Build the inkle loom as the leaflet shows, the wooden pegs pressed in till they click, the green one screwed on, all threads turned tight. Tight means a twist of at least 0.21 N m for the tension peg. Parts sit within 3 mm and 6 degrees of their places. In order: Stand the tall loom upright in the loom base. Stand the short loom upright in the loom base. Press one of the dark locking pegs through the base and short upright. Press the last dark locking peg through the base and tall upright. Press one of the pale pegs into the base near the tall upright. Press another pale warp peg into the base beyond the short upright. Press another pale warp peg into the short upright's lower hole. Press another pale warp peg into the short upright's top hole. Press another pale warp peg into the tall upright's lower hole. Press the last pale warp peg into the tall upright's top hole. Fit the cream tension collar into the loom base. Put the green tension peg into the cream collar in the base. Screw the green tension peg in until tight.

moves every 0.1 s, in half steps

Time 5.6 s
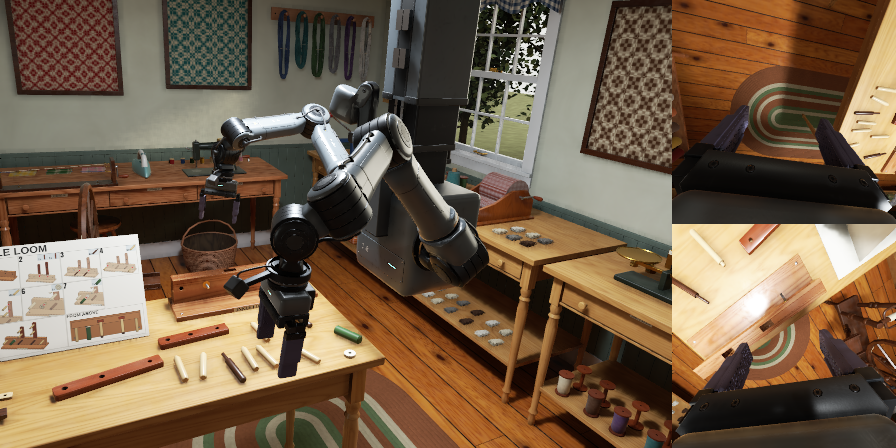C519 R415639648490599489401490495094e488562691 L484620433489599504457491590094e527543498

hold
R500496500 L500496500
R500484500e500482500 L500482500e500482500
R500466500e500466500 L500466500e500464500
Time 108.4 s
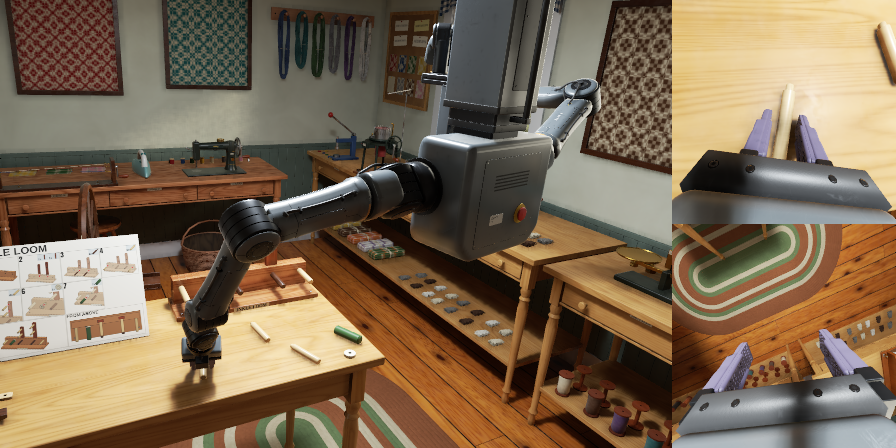C519 R631604709487599507475490596094e689527648 L425705547487582556597499523035e466584480

L500498500500502500466
L500500500e494496506
hold
hold
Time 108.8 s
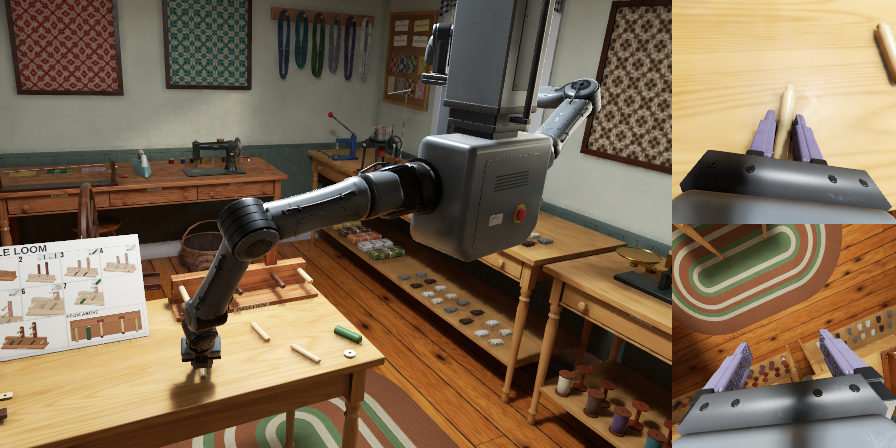C519 R631604709487599507475490596094e689527648 L425705547488582556597499522020e466584481

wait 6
L503502499
hold
hold
L502478501
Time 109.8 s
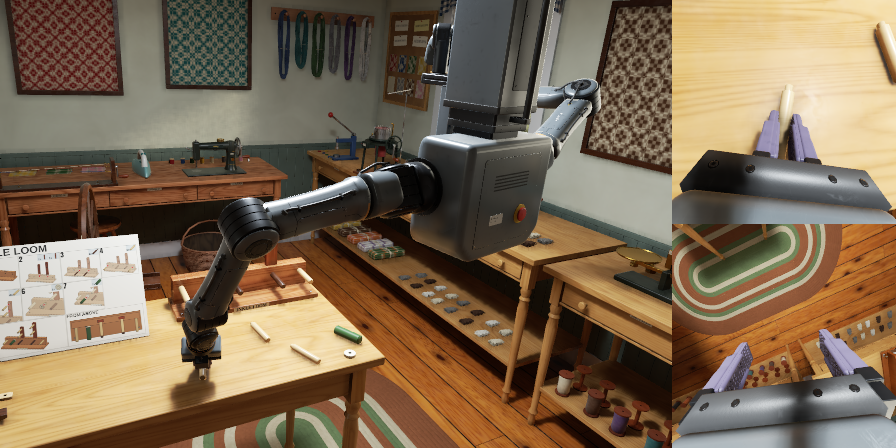C519 R631604709487599507475490596094e689527648 L425705547487582556597500522018e466584481

L504454509500498500500
L502436538500496500500
L505434569500494500500
L508440587500494500500
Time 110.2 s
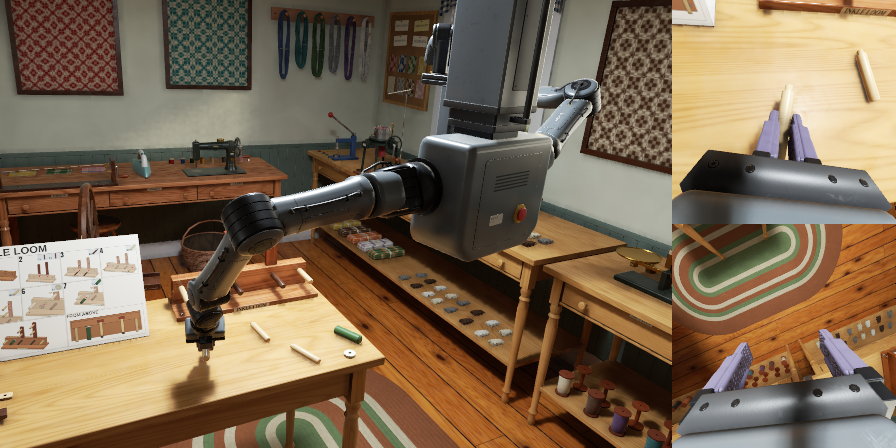C519 R631604709487599507475490596094e689527647 L427693555486582556597499525018e468579476

L510446593500494500500
L510450597500492500500
L510450597500492500500
L511450595500492500500
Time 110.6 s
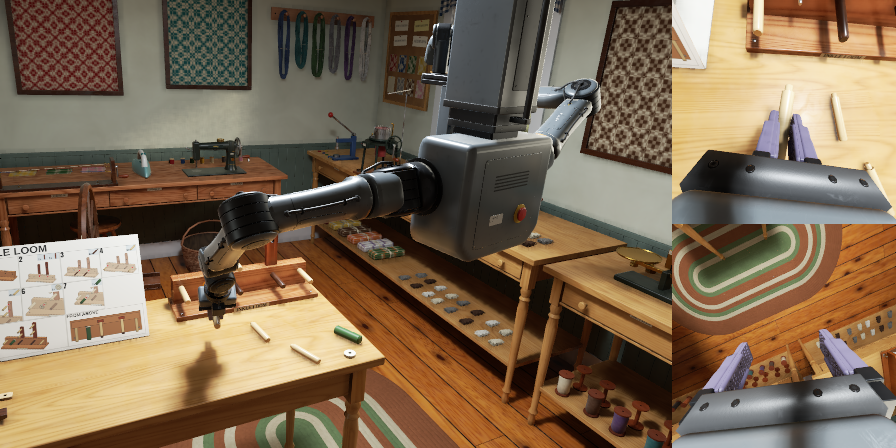C519 R631604709487599507475490596094e689527648 L429682576483582555595500531018e465580482

L511450595500492500500
L511450595500492500500
L511450595500492500500
L511452595500492500500
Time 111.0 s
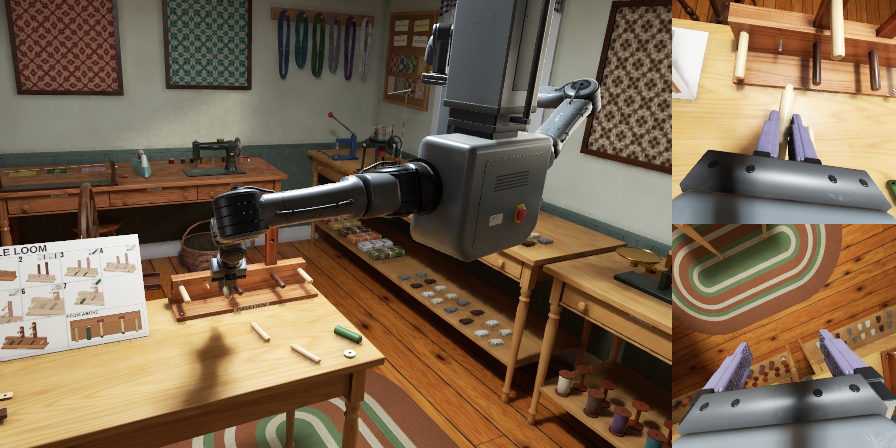C519 R631604709487599507475490596094e689527648 L431671597479582554593499537018e460581493

L511450595500492500500e475496573
L511450595499492502500e477492579
L509450594499492502500e480488585
L506456591500494500500
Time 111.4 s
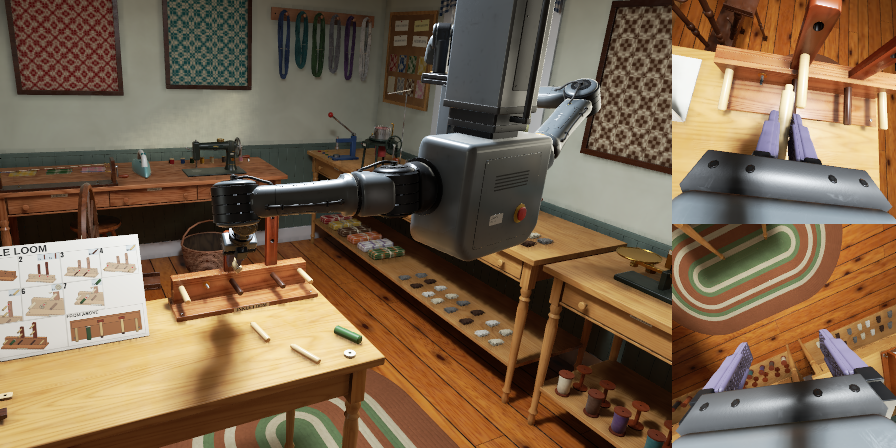C519 R631604709487599507475490596094e689527648 L434660618476582552591500542018e455580510

L500462585500494500500
L494476568
L489488549
L490498522
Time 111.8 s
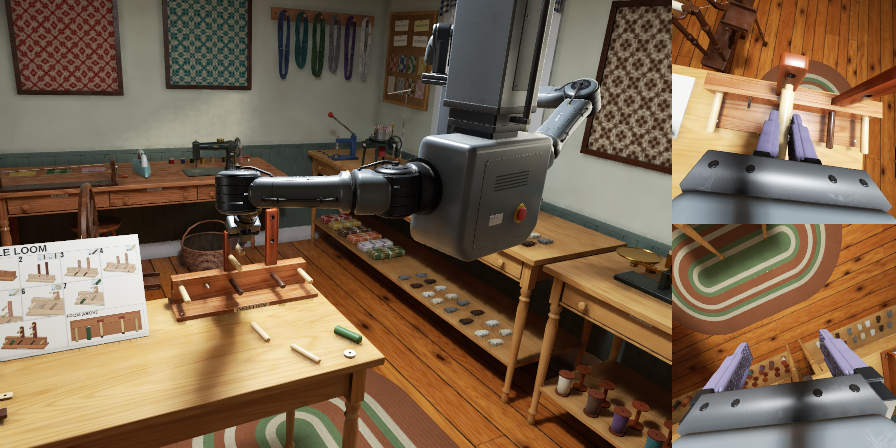C519 R631604709487599507475490596094e689527648 L433654633474582551589500545018e453579525

L496500507502500501500
hold
hold
hold
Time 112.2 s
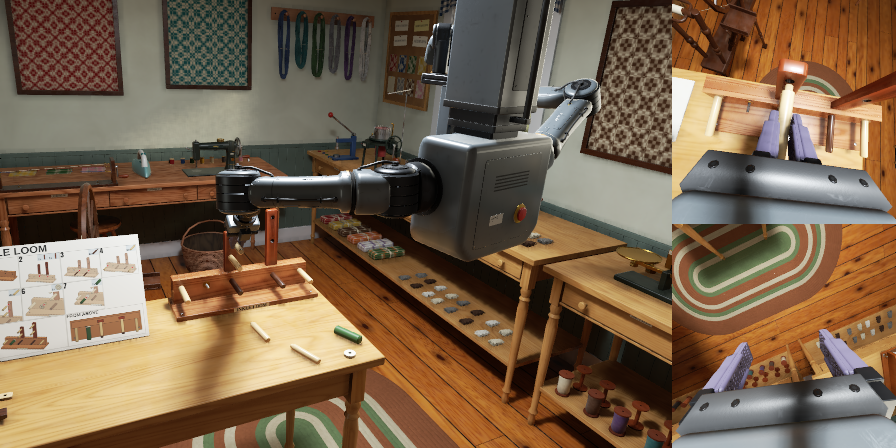C519 R631604709487599507475490596094e689527648 L432654634474581552589500545018e453579526

hold
hold
L498502503498498499500
L496502507
L496498511
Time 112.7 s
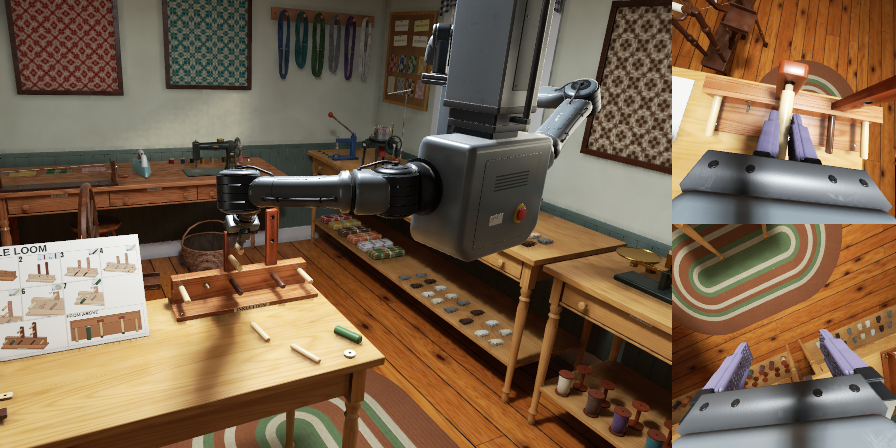C519 R631604709487599507475490596094e689527648 L432654635474582551589500546018e453579527

L495498513
L493498517502500501500
L490496517503500502500
L490494517
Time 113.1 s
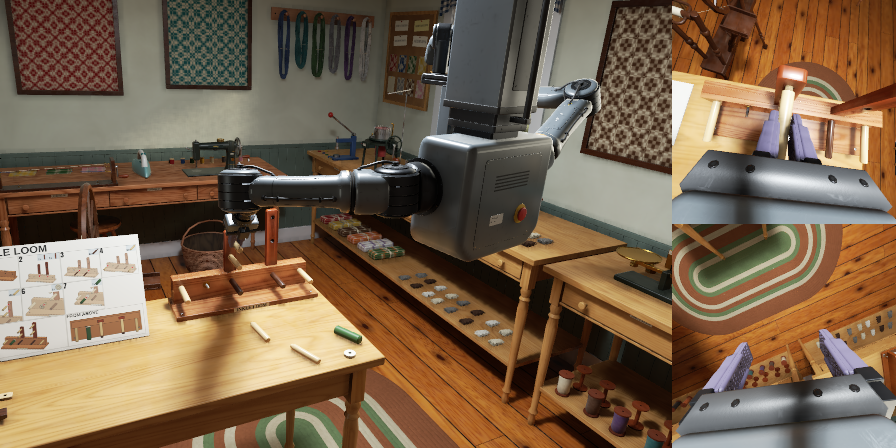C519 R631604709487599507475490596094e689527648 L431654638474582552589500545018e454579530

L488492521503500502500
L488492521505498503500
L487492523
L487490523
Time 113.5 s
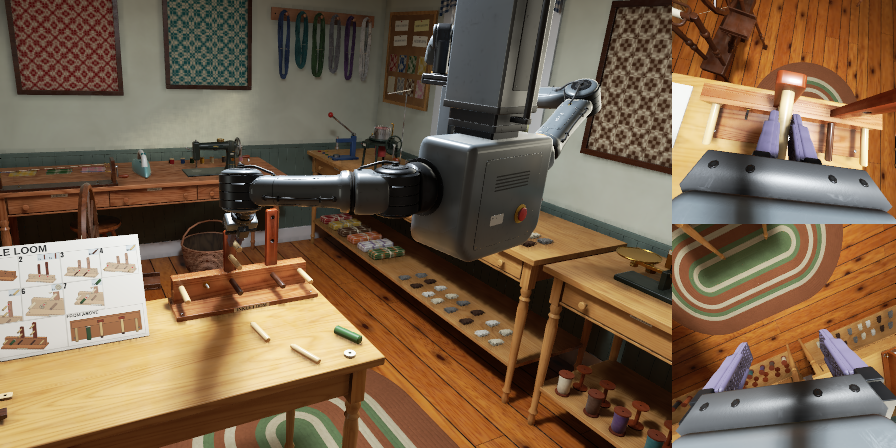C519 R631604709487599507475490596094e689527648 L430654639474582551589500546018e454579531

L490490517
L495494509503500502500
L500498500502500501500
L503500495500500500500
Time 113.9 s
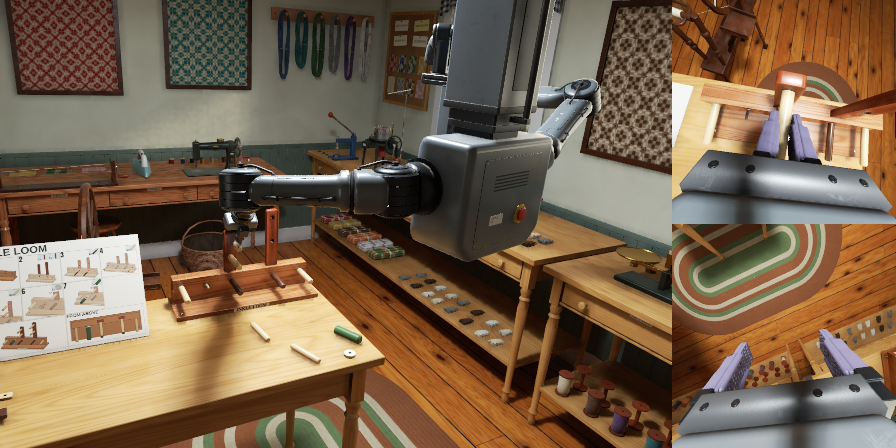C519 R631604709487599507475490596094e689527648 L430654639474582551589500546018e454579532

L506502490
hold
L503502495499500497500
hold
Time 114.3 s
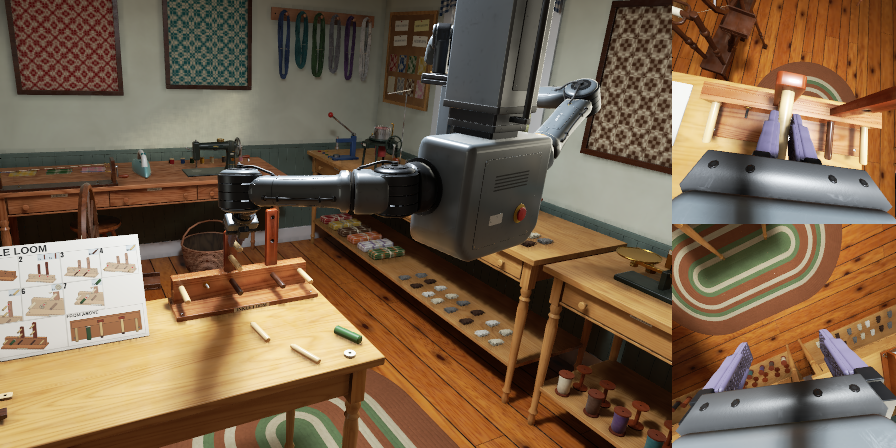C519 R631603710487599507475489596094e689527648 L430654638474582551589500546018e454579530

L500502496498500499500
hold
L496500503
L495498509500500500500
L497498505
